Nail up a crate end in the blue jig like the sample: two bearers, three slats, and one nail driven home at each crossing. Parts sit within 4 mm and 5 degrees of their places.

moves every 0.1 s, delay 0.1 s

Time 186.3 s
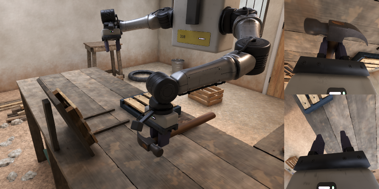C523 R466559535513594468407500463048e462539630 L516600385500600500442500581024e592541419

B445506487
B445505487
B450504488
B460503490
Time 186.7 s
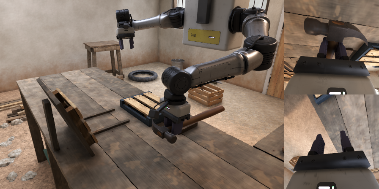C523 R483560552512594468406500466048e479539645 L529601401500600500444500583024e603541430

B475502494
B490501498
hold
hold
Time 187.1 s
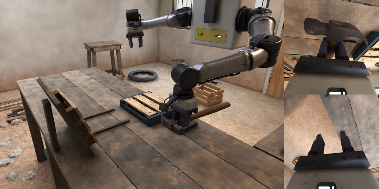C523 R493560562511594468405500468048e491539655 L536602411500600500446500584024e611541437

hold
hold
hold
hold
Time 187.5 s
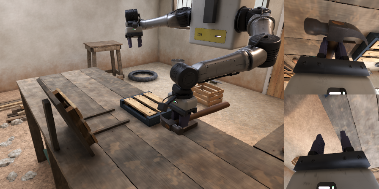C523 R492560561511594468405500468048e490539654 L535601410500600500446500584024e610541437

hold
hold
hold
Le500495499
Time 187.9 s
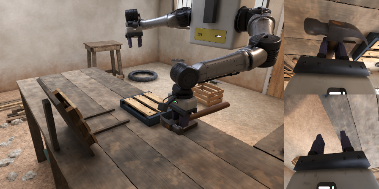C523 R492560561511594468405500468048e490539655 L535601410500600500446500584024e610541437

Le499488498
Le496483497
Le497483498
Le497483499
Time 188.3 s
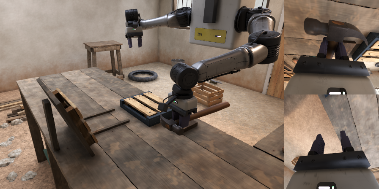C523 R492560561511594468405500468048e490539655 L535601410500600500446500584024e609535437

Le495484499
R501500500 L498497501500500501500
R503499502 L493496506501498503500
R504499504 L487494512502496506500
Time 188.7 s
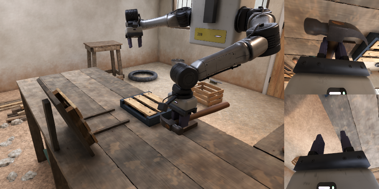C523 R492560561511594468405500468048e491539655 L535601410499600500446500584024e608531436

L478492521504495509500
L472490527506493511500
L469489532507492513500
L470488534508492514500
